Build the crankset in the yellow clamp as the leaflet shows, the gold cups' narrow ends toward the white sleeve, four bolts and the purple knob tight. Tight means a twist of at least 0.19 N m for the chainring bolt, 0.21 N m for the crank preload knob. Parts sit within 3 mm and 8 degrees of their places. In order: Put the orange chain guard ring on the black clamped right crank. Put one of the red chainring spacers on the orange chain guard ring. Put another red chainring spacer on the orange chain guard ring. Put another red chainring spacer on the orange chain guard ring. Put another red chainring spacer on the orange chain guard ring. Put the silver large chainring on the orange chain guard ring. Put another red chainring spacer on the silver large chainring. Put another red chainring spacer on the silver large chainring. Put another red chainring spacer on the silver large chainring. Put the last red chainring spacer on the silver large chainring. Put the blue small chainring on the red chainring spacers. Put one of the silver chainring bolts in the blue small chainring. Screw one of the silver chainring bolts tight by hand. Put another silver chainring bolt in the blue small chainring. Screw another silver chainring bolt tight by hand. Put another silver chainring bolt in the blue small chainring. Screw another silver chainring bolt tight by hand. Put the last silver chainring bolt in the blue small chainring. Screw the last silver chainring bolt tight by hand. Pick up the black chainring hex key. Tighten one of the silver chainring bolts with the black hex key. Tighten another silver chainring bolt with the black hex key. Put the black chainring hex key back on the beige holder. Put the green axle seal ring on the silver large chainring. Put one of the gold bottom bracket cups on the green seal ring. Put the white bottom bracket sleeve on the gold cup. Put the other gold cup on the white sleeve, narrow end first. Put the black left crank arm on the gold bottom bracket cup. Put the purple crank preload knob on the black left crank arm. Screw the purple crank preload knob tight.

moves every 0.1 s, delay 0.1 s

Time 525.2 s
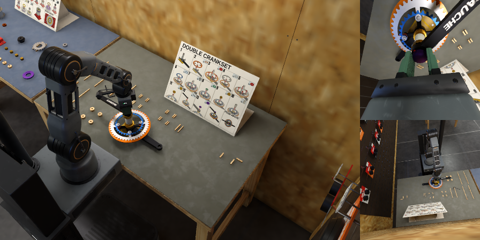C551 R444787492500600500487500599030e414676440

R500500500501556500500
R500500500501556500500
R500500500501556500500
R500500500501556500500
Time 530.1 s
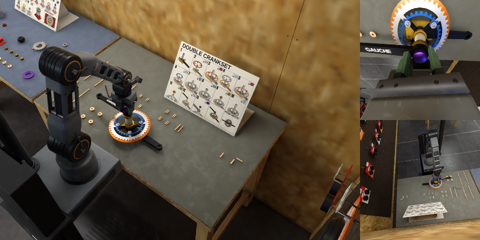C551 R444787492500600500595500469038e414676440

R500500500500445500500
R500500500500445499500
R500500500500444499500
R500500500499444500500
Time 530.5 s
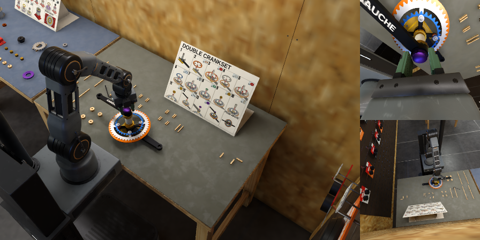C551 R444787492500600501583499556038e414676440

R500500500499444500500
R500500500500444500500
R500500499500444500500
R500500499500445500500
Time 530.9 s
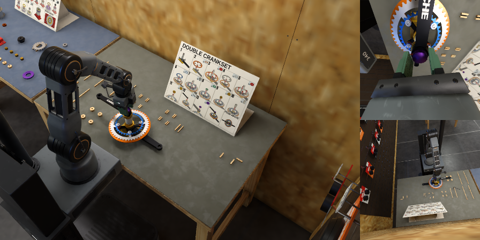C551 R444787492500600500516500599038e414676440

R500500500500445500500
R500500500500444500500
R500500500500448499500
R501500500500467499500
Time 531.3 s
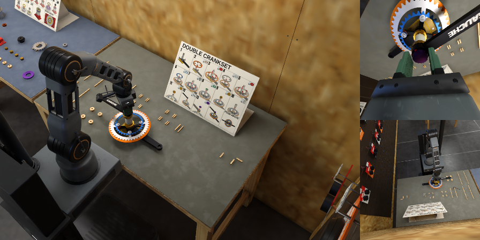C551 R444787492500600500448500585038e414676440

R500500500500487500500
hold
R500500500
R500500500500500500486
hold
R500500500500501500500
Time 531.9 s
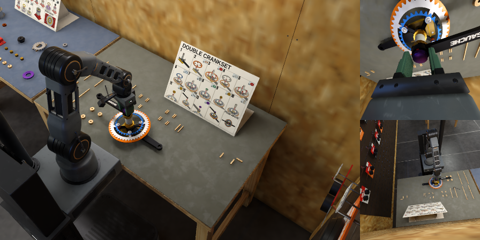C551 R444787492500600500432500573038e414676440

hold
R500500500500504500500
R500500500500522500500
R500500500500543500500
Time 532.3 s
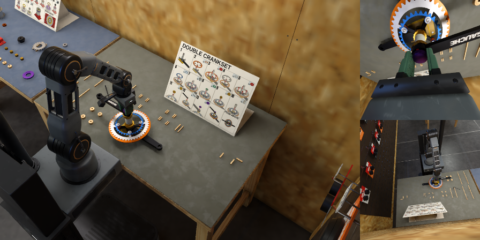C551 R444787492500600500434500575030e414676440

R500500500500554500493
R501500500500556500500
R501500500501556500500
R501500500501556500500
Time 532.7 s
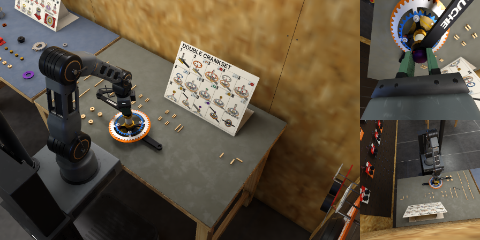C551 R444787492500600500497500600030e414676441

R500500500501556500500
R500500500501556500500
R500500500501555500500
R500500500501555500500
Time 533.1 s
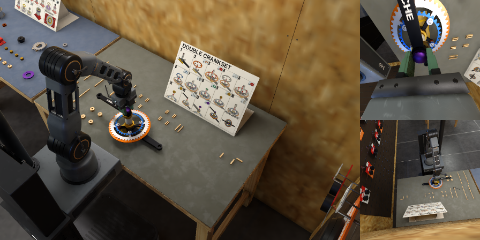C551 R444787492500600500571500571030e414676440

R500500500501556500500
R500500500500556500500
R500500500500556500500
R500500500501556500500
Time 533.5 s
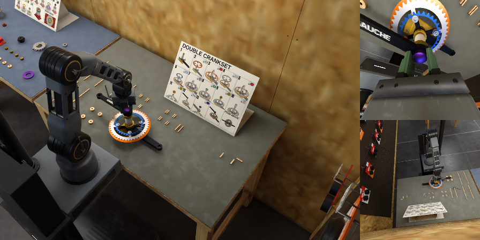C551 R444787492500600500599500488030e414676441

R500500500501556500500
R500500500500556500500
R500500500500556501500
R500500500501556500500
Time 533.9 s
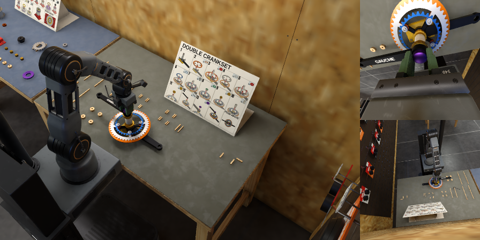C551 R444787492500600500567500426030e414676441

R500500500501556500500
R500500500501556500500
R500500500501556501500
R500500500501556501500
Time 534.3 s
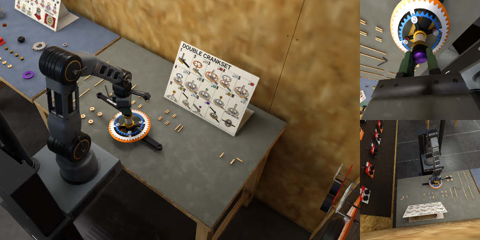C551 R445787492500600500482500402030e414676441

R500500500501556500500
R500500500501556500500
R500500500501556500500
R500500500501556500500
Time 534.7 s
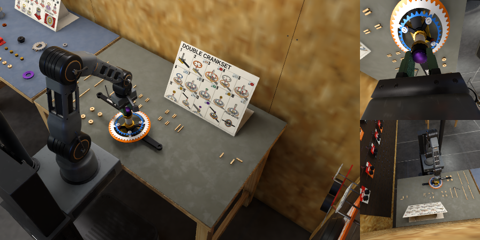C551 R444787492500600500416500446030e415676441

R500500500500556500500
R500500500500552500500
R500500500500533500500
hold
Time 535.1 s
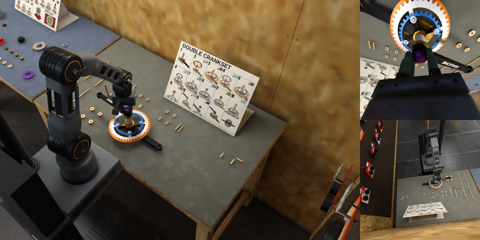C551 R444787492500600500402500518030e414676441

R500500500500502500500
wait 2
R500500500500500500510
R500500500500500500508
hold
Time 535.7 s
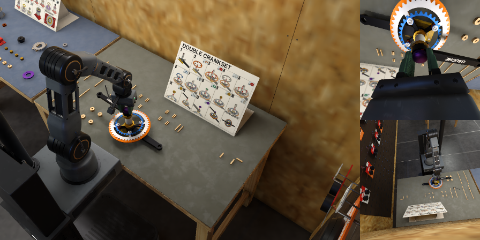C551 R444787492500600500403500523030e414676441

R500500500500496500500
R500500500500477500500
R500500500500457500500
R500500500500447499500
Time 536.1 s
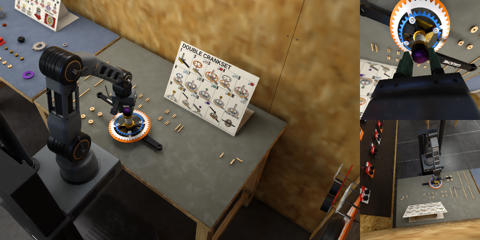C551 R444787492500600500400500501038e414676441

R500500500500445499500
R500499500500444500500
R501499500499444500500
R501500500499444500500
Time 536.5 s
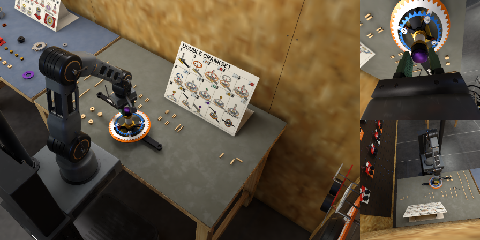C551 R445787492500600500438500422038e414676440

R500500500500444500500
R500500500500445500500
R500500500500445500500
R500500500499444500500
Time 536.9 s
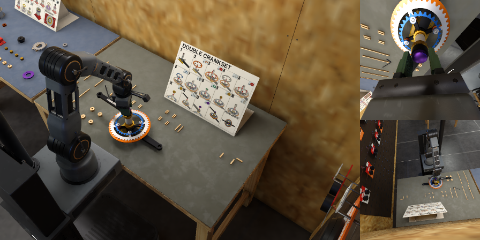C551 R445787492500600500503500400038e414676440

R500500500499444500500
R500500500500444500500
R500500500500444500500
R500500500500444500500
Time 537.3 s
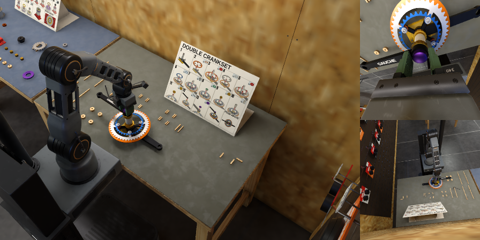C551 R444787492500600500575500434038e414676441

R500500500500444500500
R500500500500445500500
R500500500500445499500
R500500500500444499500
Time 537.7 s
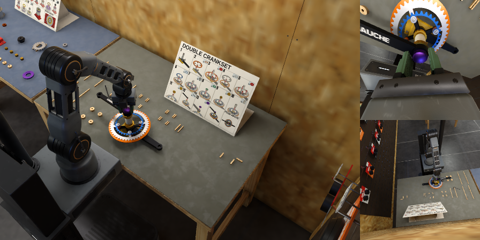C551 R444787492500600500598500519038e414676440

R500500500499444500500
R500500500499444500500
R500500500500444500500
R500500500500444500500
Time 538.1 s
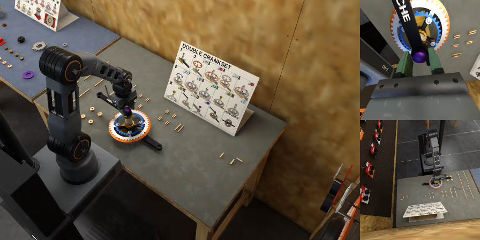C551 R444787492500600500562500579038e414676441

R500500500500445500500
R500500500500445500500
R500500500500444499500
R500500500500444499500
